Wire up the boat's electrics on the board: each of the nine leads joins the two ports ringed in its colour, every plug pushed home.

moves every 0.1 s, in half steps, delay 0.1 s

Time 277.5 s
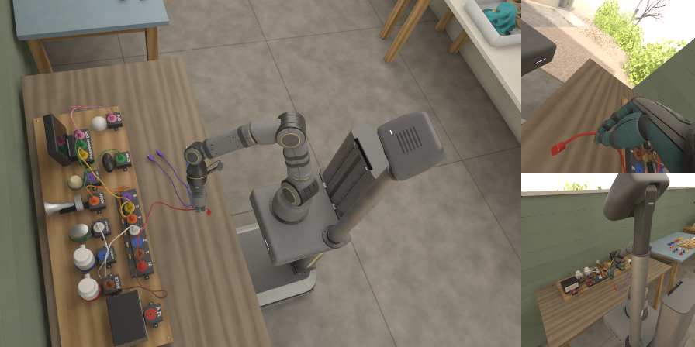C560 R507847396509600501504500400000t515532606i517544606m506538553e566760427

hold
hold
hold
R498500500
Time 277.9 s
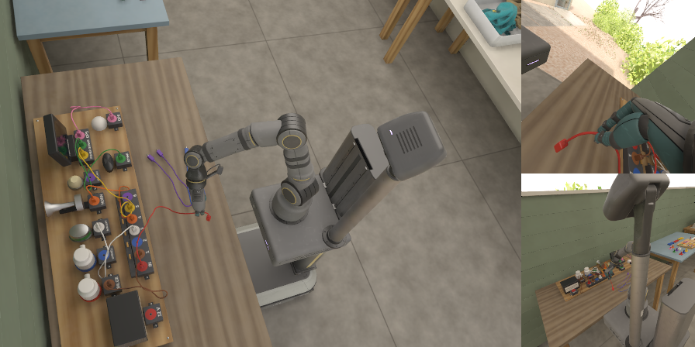C560 R507846393509600501503500400000t515532606i517544606m506538553e566760426

hold
hold
hold
hold
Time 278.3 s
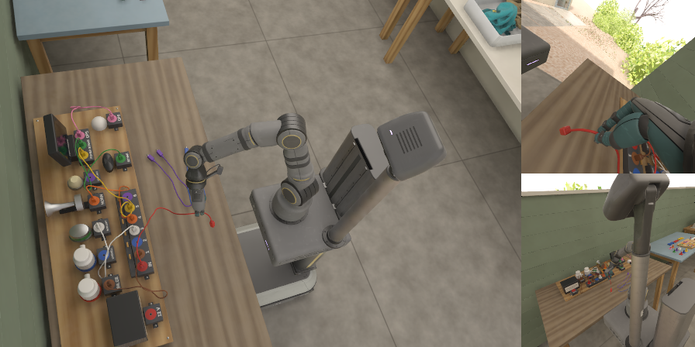C560 R507846393509600501503500400000t515532606i517544606m506538553e566760426

hold
hold
hold
hold
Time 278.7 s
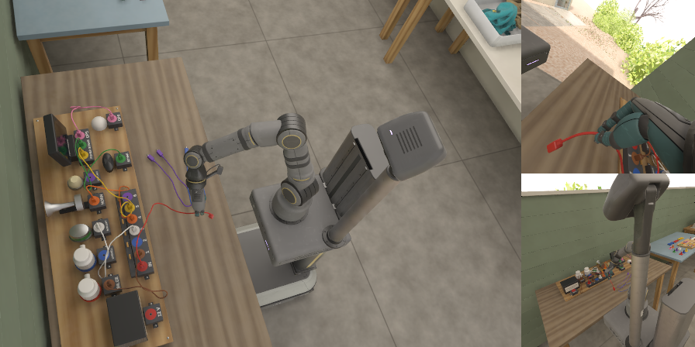C560 R507846393509600500503500400000t515532606i517544606m506538553e566760426

hold
hold
hold
hold
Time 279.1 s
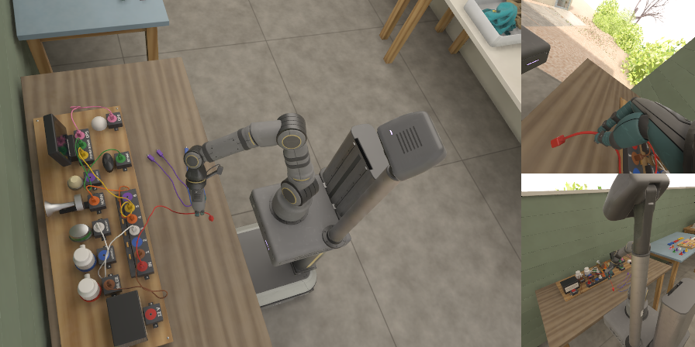C560 R507846393509600501503500400000t515532606i517544606m506538553e566760426

R503510476500500498500
R505520452499500494500
R505530431500500484500
R505536425499500475500
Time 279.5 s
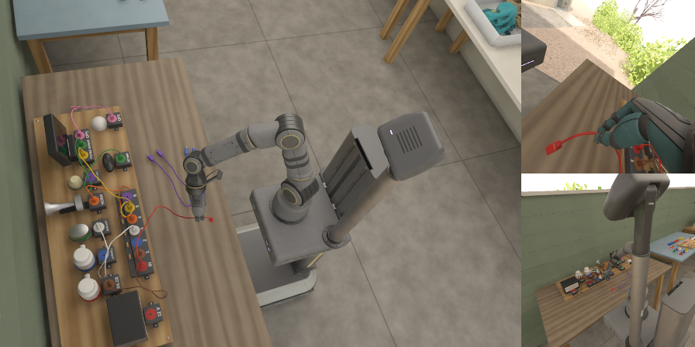C560 R508848388511599500503500400000t515532606i517544606m506538553e565760426

R502546427501500469500
R499556432501500467500
R491570449501500467500
R483578467501500467500
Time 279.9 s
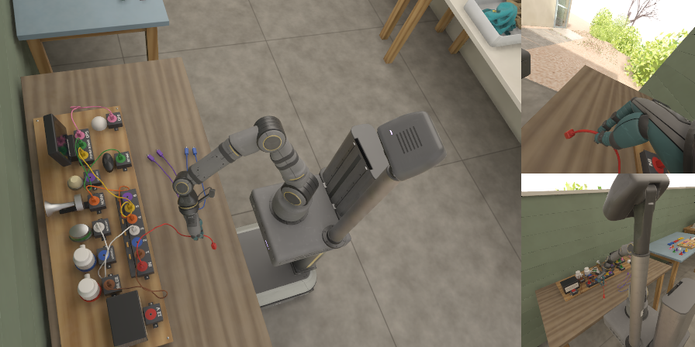C560 R509857374530595501504500400000t515532606i517544606m506538553e551768427

R471582485501500469500
R460582495501502469500
R454576502500502471500
R454568506499500475500
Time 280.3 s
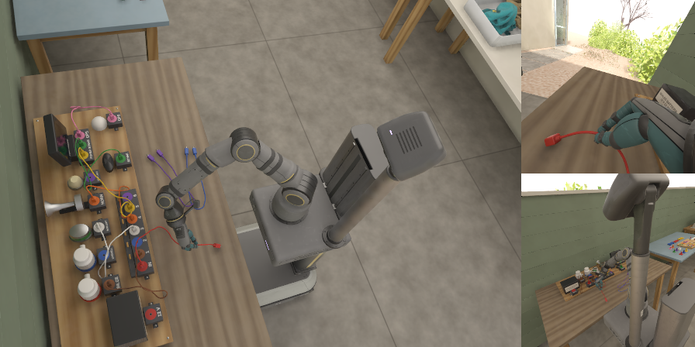C560 R504872371550587501503500400000t515532606i517544606m506538553e535784425

R460554505499500485500
R468540505
R481522504
hold
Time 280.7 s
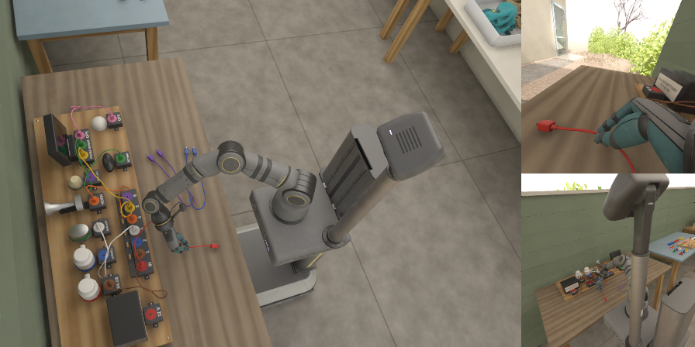C560 R497882372558582501503499400000t515532606i517544606m506538553e526800422

hold
R500500500500500500500
hold
hold
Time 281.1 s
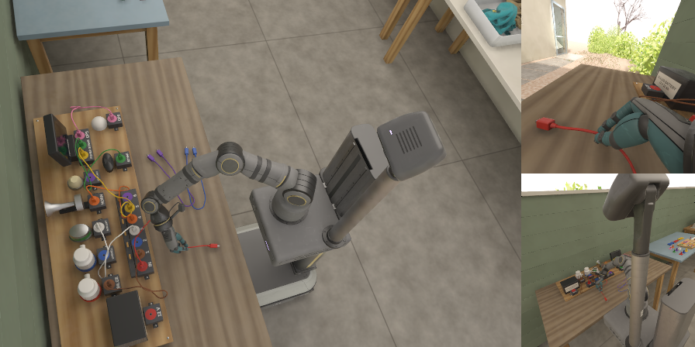C560 R496882373557582501503499400000t515532606i517544606m506538553e526801422

R500498500
hold
Rt498509497i498492497m500499502
R500496500t498497498i497504499m500500505
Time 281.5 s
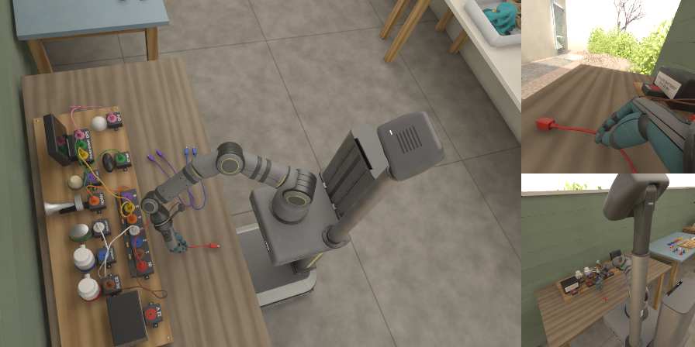C560 R496882373557582501503499400000t515532606i517544606m506538553e526801422

R506496501501498496500t498489499i496514500m500499508
R514494503502494490500t499487499i497516499m500499507
R531490509503488476500t500488500i498514499m500499505
R548484513504482466500t500494500i499506500m500500502
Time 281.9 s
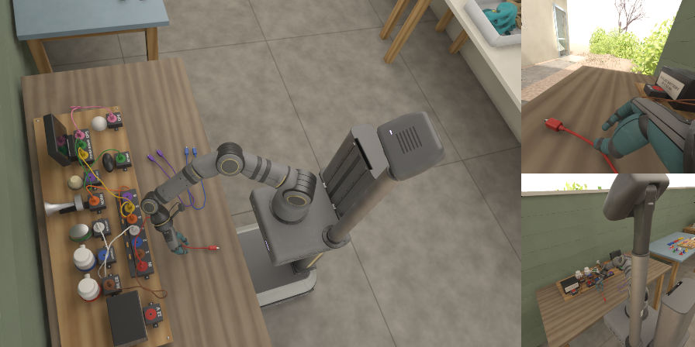C560 R499881373562578504507500400014t513521604i513558605m506536561e525802421

R550482515503484470500t500499500
R540484513502490482500
R523490507i500499500
hold
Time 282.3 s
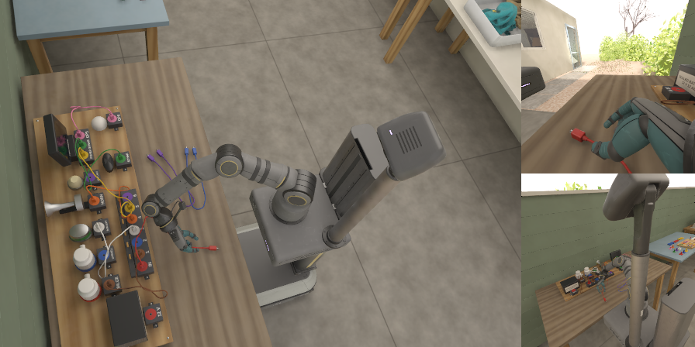C560 R507878376572569510514500401016t513519604i512560606m506536562e526802421

hold
hold
R516510502500504498500
R535522500502510498500
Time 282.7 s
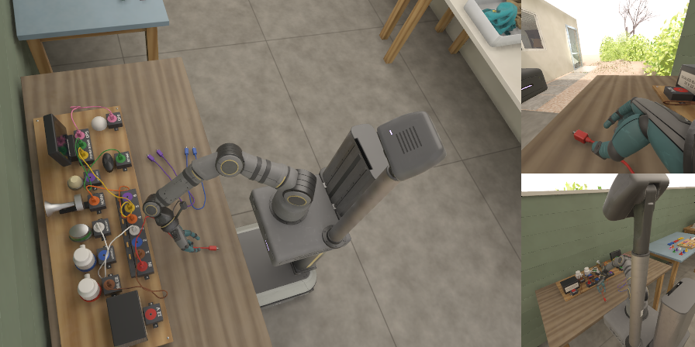C560 R507878376572568510514500401016t513520604i512560606m506537562e526802421

R551534501504516501500
R555540500504518501500
R543534500
R527524500500506500500
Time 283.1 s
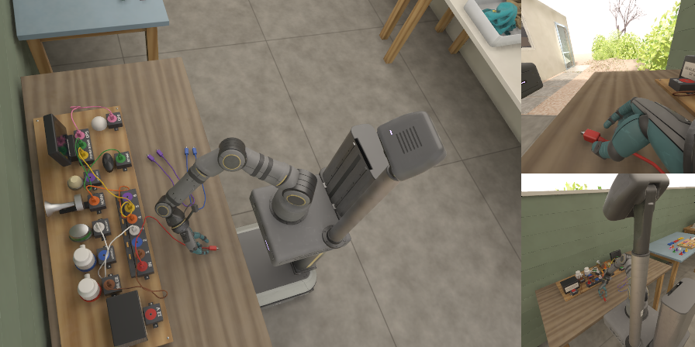C560 R517885375573568504504503400016t513520604i512560606m506537562e527799425

R512512501
R504506501
hold
hold
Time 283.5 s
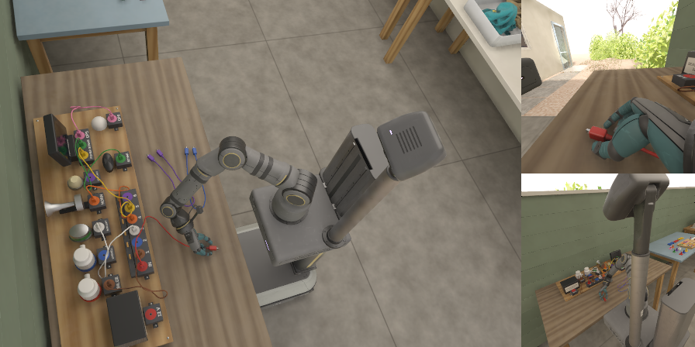C560 R519887375573568504503502400016t513520604i512560606m506537562e527799426

hold
Rt500505500i500494500
hold
Rt500505500i500494500
Rt500504500i501494500
Rt500504500i501494500
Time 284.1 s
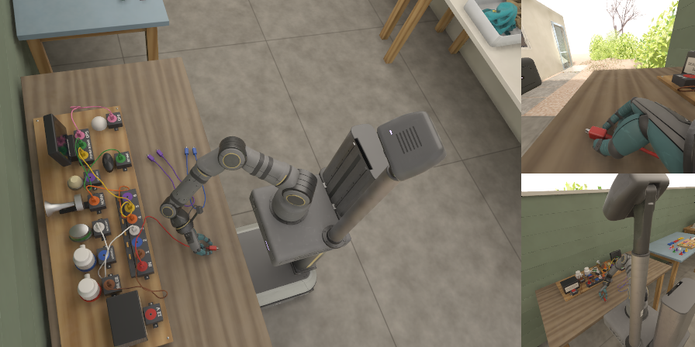C560 R519887375573568504503502400008t513524604i513554606m506537562e527799426

Rt500504500i501494500
Rt500501500i500497500
Rt500507498i501492497
Rt501513495i502486494m500500497
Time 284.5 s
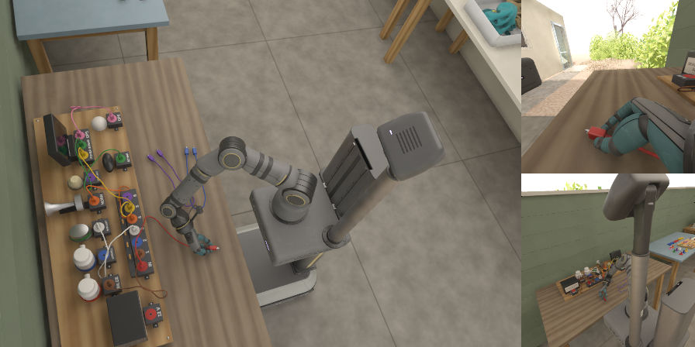C560 R519887375573568504503502400005t513526605i513551606m506537562e527799426

Rt502517493i503483492
R500490500t502517494
R500474500500500502500t502518494i503484494m500500497
R500444500499500512500
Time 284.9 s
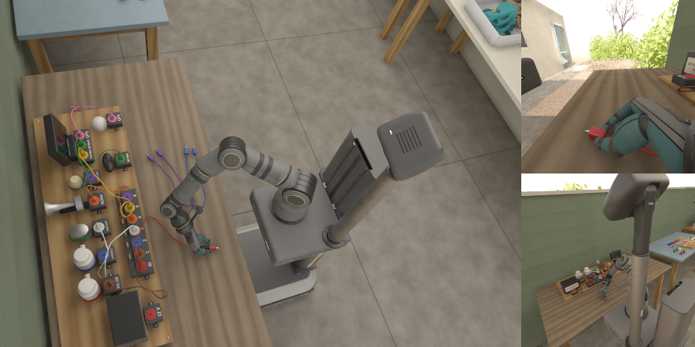C560 R519887375573568504503502400003t513527604i513549605m506537559e527799426

R500408498498500528500m500500497
R497382493497498540500
R495372485498498547500t502516495i502483493m500500497
R484378470497498549500
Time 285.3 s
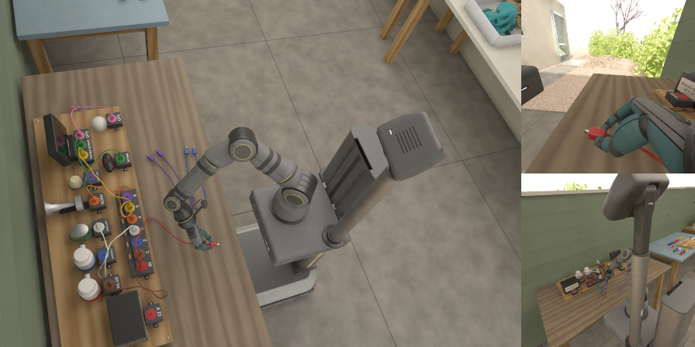C560 R518869374559581503503501400003t513528604i514550606m506537556e540778427

R472390453497498549500
R459406435497498549500m500501498
R450420421497498549500
R444434411497500551500
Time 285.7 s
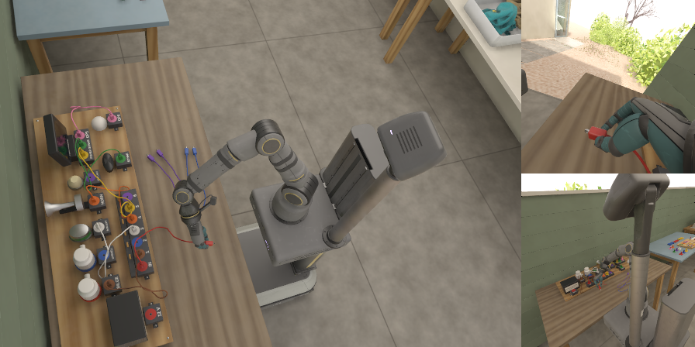C560 R513852367534594503504501400003t512527604i514549606m506537554e551767423

R440446404497500551500
R436458401497498551500
R432470401497498551500
R431484398495498550500
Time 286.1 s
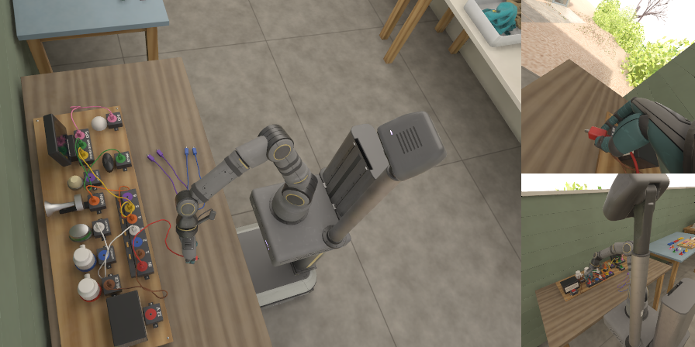C560 R501841350503600502504501400004t512527604i514549606m506538553e555764416

R431498398495500550500
R433516399497500551500
R436536403496498552500
R444560413496498552500
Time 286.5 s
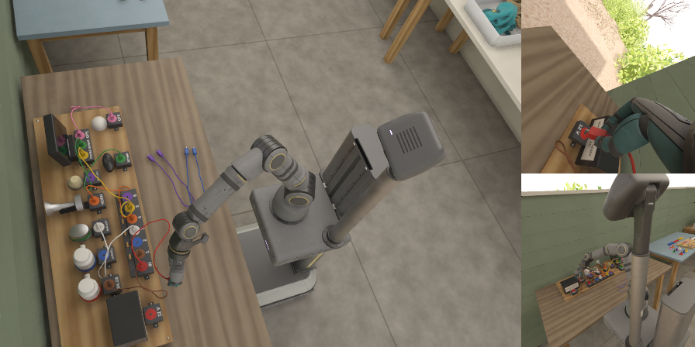C560 R487840331471596499505501400004t513527604i514549606m506538553e550767408

R452586430496498552500
R467604447495498548500t503517494
R479612467497498542500
R488602481497500530500
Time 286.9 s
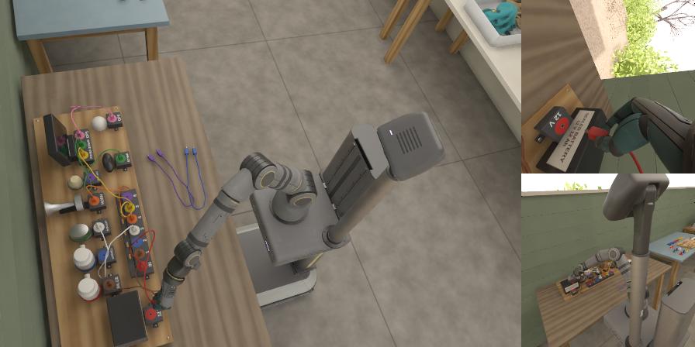C560 R477855315440580496506500400004t513527604i514549606m506538553e542776394

R492580490500500518500
R495550497
R498524502
hold
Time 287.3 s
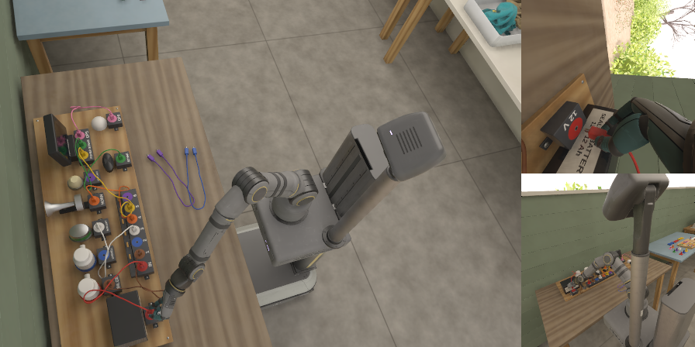C560 R475868313431573496507500400004t513527604i514549606m506538553e540781389

hold
hold
hold
hold
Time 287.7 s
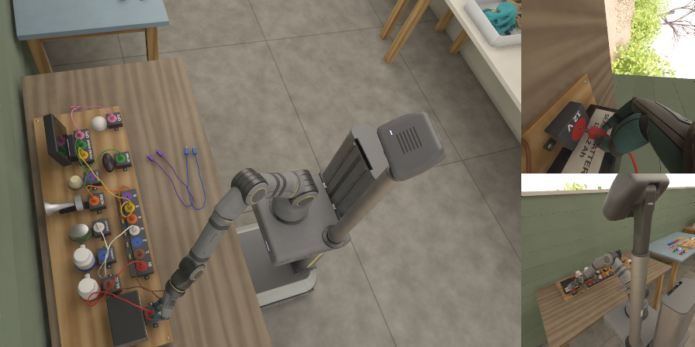C560 R475869313431572496507500400004t513527604i514549606m506538553e539782389

hold
R500498502
hold
hold
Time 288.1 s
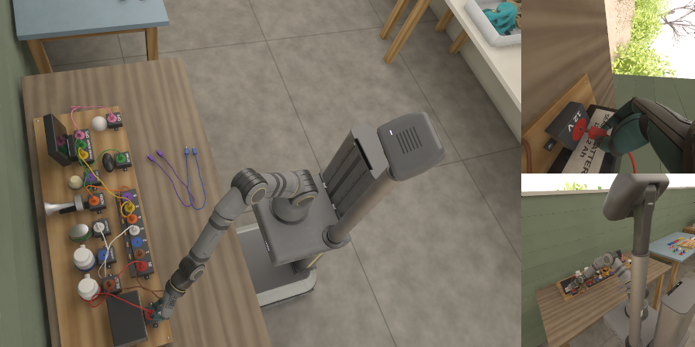C560 R475869313431573496507500400004t513527604i514549606m506538553e539782389

hold
R500502502
R500506502
R500510502
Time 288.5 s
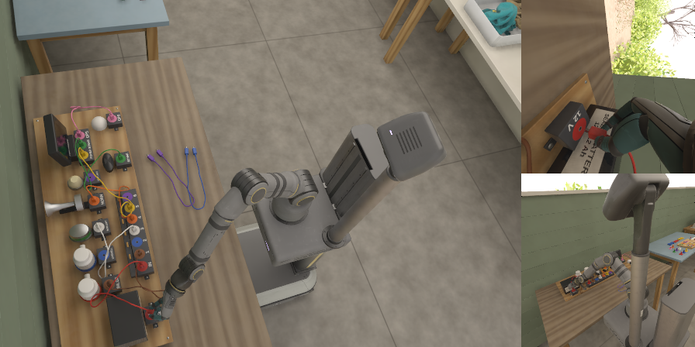C560 R475869313431573496507500400004t513527604i514549606m506538553e539782389

R500512502
R500512502
R500512502
R500510502500500492500
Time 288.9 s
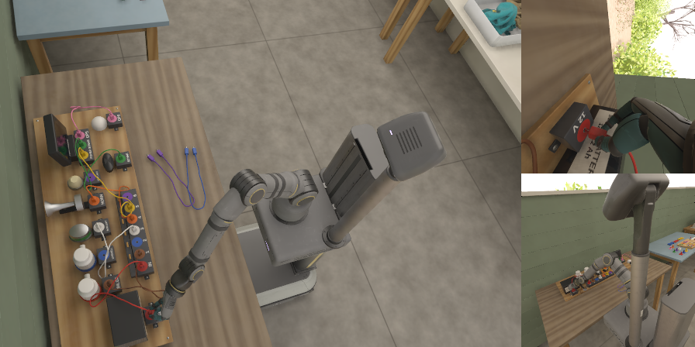C560 R475871313431573496507500400004t513527604i514549606m506538553e539783389

R498506502501500478500
R496504501502500466500
R493504503503500458500t505516494
R495504503504500456500
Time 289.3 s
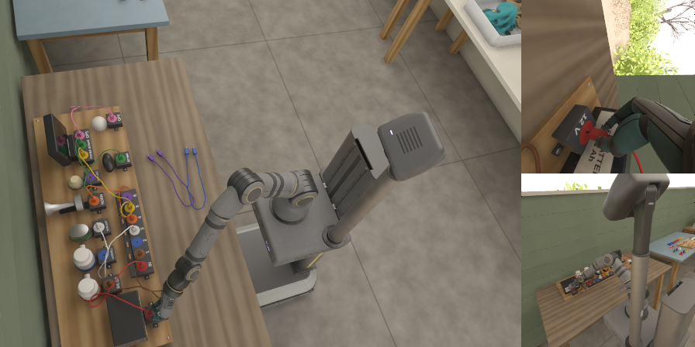C560 R475872313439580496507500400003t511528604i513549606m506538553e536785391

R495504505504500456500
R495506503502500455500
R493502503502500455500
R495502503503500462500t500517494i503482493
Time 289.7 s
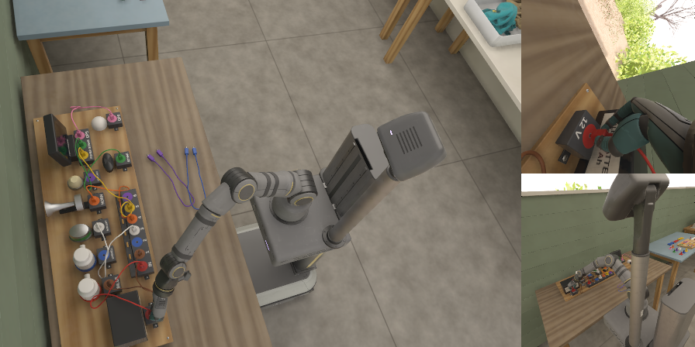C560 R475873313467594498506500400004t514528604i513549606m506538553e531793393

hold
hold
hold
hold
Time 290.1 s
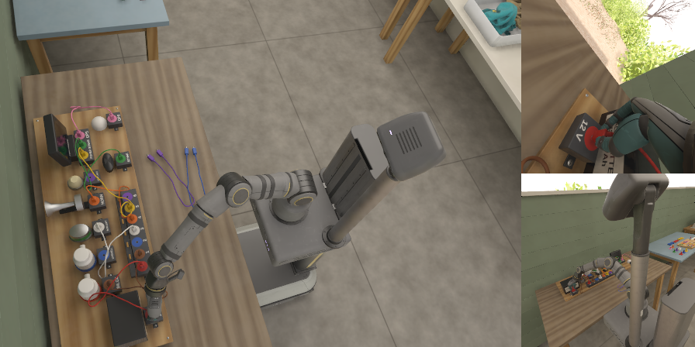C560 R475873313479598499506500400003t511528604i514550606m506538553e530796393

R499504504496500499500t503520492i503478490
R499510506492500498500t505528487i505470484
R501514506488500497500t505529486i505469483
R503518507488500497500
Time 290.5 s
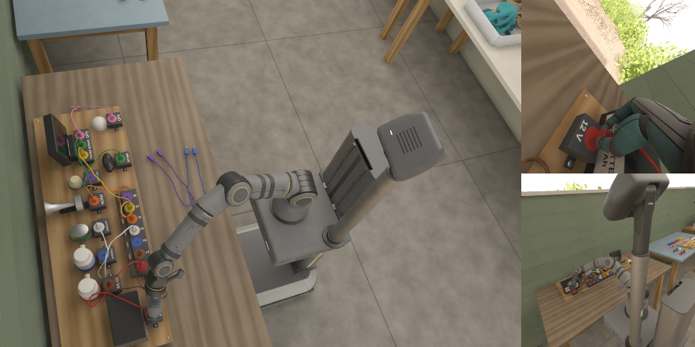C560 R475873313479598497506498400003t511528604i514549606m506538552e529797394

R503520505496500499500t506530486
R502520502504498501500
R501516504498498500500
R499518506492500498500
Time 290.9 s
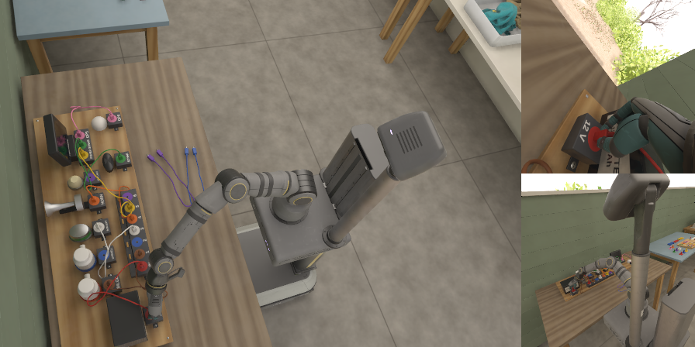C560 R475875314479598493506494400002t509528604i514549606m506538552e528798396

R497520505497500497500
R496520501506500499500
R500520500511500498500i506469482
R504518501510500500500
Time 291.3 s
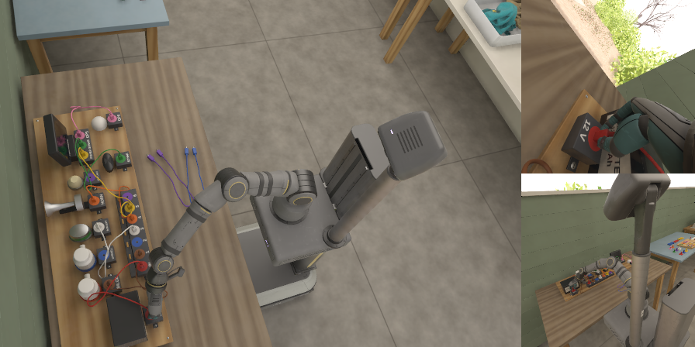C560 R475875314480597491507492401002t509529604i514549606m506538552e527799397

R502512500
R500506502
hold
R500506502
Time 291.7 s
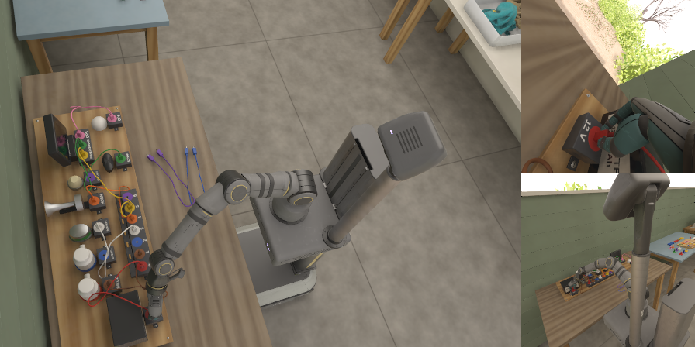C560 R475875314479598495506496400002t508529604i513549606m506538552e528797395

hold
R500506502
hold
Ri506469483
R500502502500500498500t506522491i504478489m500500502
R500498502t505505498i501496497m500499503
R502490502t504492501i499509500m499499508
R505478503502498500500t504490501i499510500m499499505
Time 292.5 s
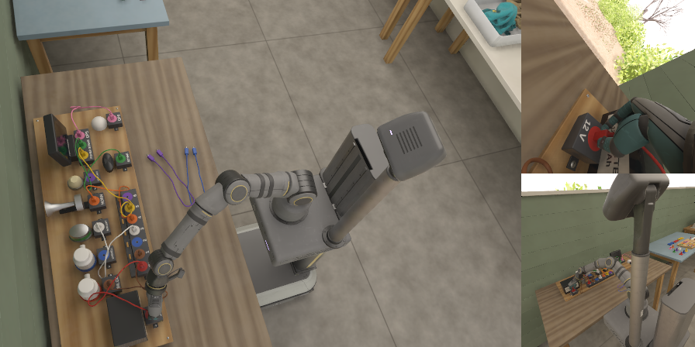C560 R475875314480598495506496400003t509528604i514550606m506538554e528797395

R511444505502494498500t504490501i499510500m499500505
R519412506503488495500t501494500i499505500m500500504
R530396511504478491500t500499500i500501500m500500502
R542396516505470487500m500500502
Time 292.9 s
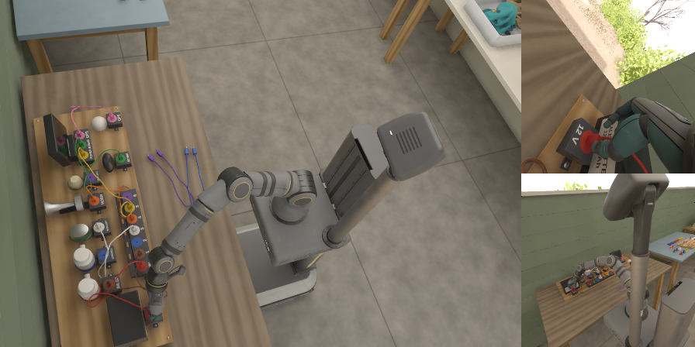C560 R477866314481598495510497401017t513519605i513560605m505537560e530792396

R555414521505466485500
R567432523507466485500
R576450527507466487500
R576464527507470487500
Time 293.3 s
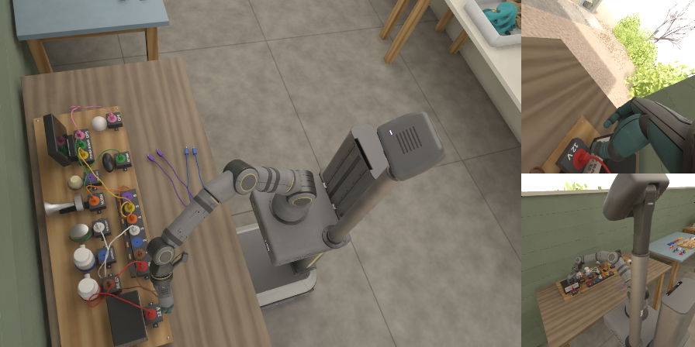C560 R487849317490599496529499404016t513519605i513560605m505536562e534785399

R553478520504480491500
hold
hold
hold
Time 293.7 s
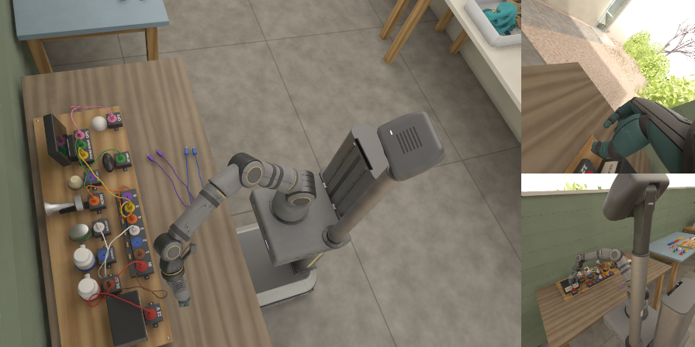C560 R497845321496600498542500409016t513519605i513560605m505536562e536781402

hold
B505495500
B515488500
B525479500
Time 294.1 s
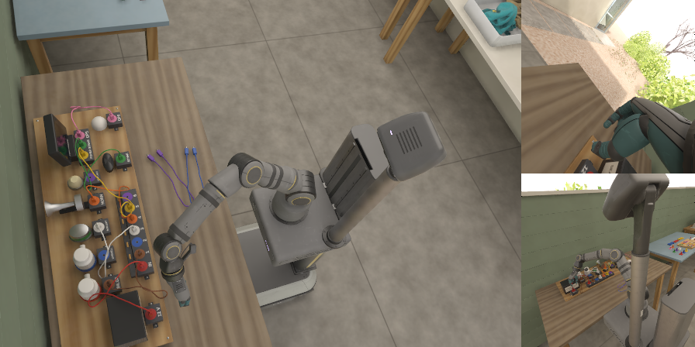C560 R497845321496600498542500409016t513519605i513560605m505536562e535781402

B534472500
B540466501
B545462501
B548460500
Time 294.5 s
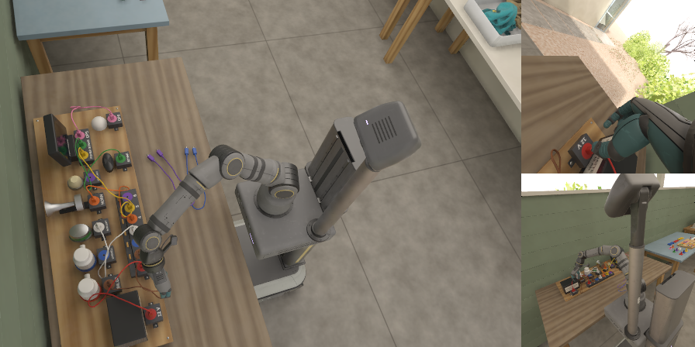C560 R480845328496600498542500409016t513519605i513560605m505536562e518781408

B548460500
B546462500
B541466500
B534472500
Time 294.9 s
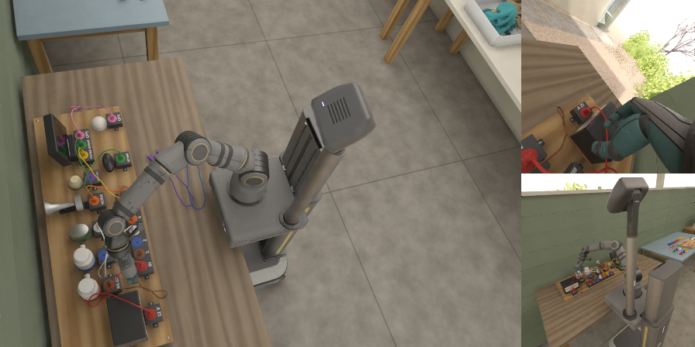C560 R455845337496600498542500409016t513519605i513560605m505536562e493781418

B525479501
B516487501
B506494500
hold
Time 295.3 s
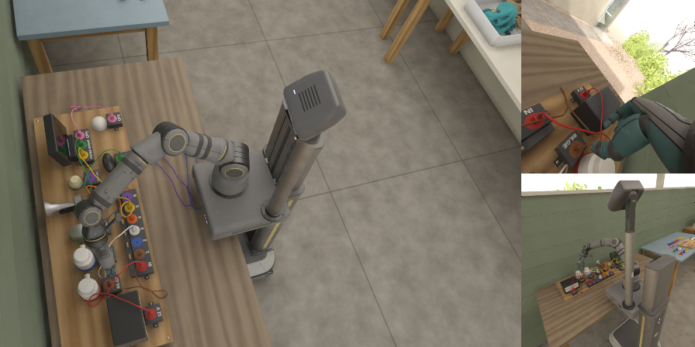C560 R440845342496600498543500410016t513519605i513560605m505536562e479781423

hold
hold
hold
hold
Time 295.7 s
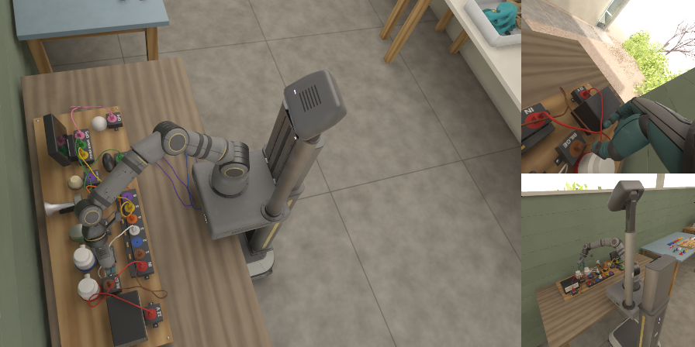C560 R441845342496600498543500409016t513519605i513560605m505536562e479781423

hold
R505502522501490496500
R510508547504476491500
R519514580509460486500
R524518602514450483500
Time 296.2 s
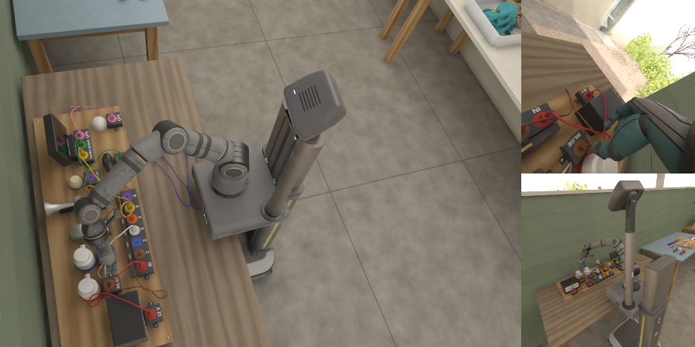C560 R442845346498600499548500412016t513519605i513560605m505536562e478782425

R529520615517444481500
R528520619519440480500
R530520620521440482500
R530522620522438485500
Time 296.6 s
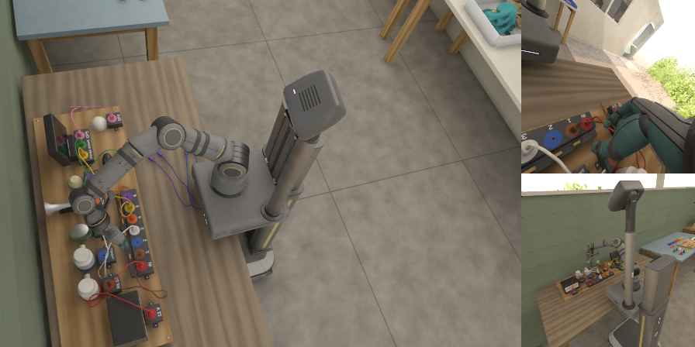C560 R447849369509599511578500437016t513519605i513560605m505536562e476784430

R532522620524440487500
R532522618527440488500
R532522618528440492500
R532520618528438494500
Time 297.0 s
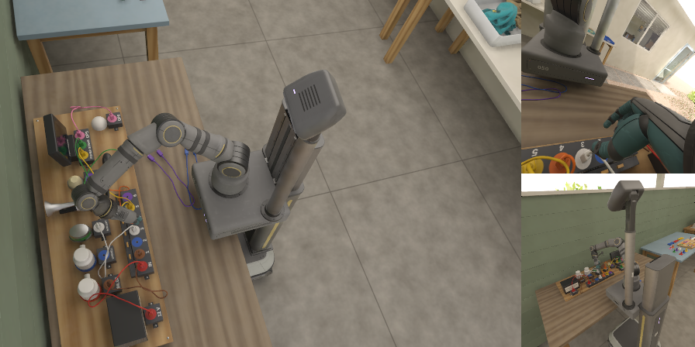C560 R453854391509595529596500470016t513519605i513560605m505536562e477783433

R534520619528438496500
R534522621527440498500
R534522621528440502500
R536522621528440504500
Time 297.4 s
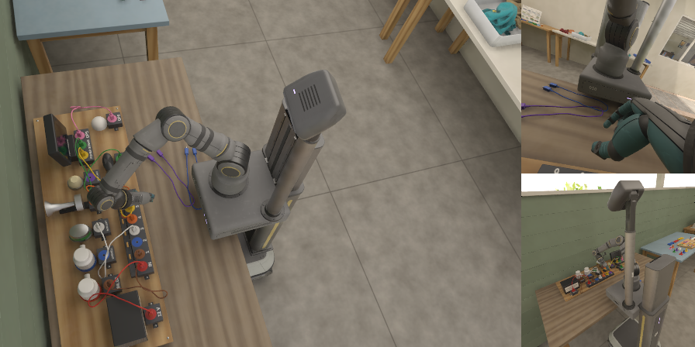C560 R459858414496589546600500509016t513519605i513560605m505536562e482776436

R536522619527440508500
R536526621524440510500
R532532620524440512500e540468513
R527540617524440514500
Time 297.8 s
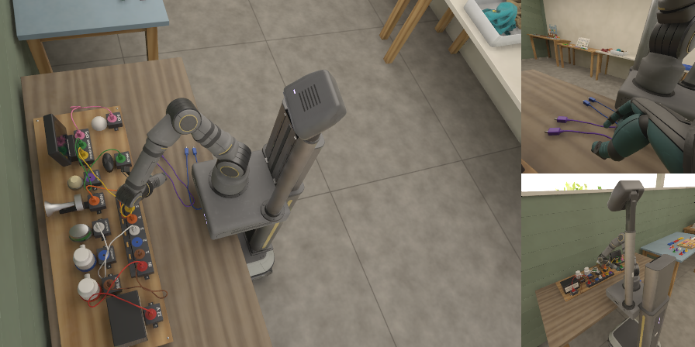C560 R464861433475581554591501541016t513519605i513560605m505536562e488770437

R516556600522442513500
R506566581517450514500
R496568552510466509500
R489558528503482505500
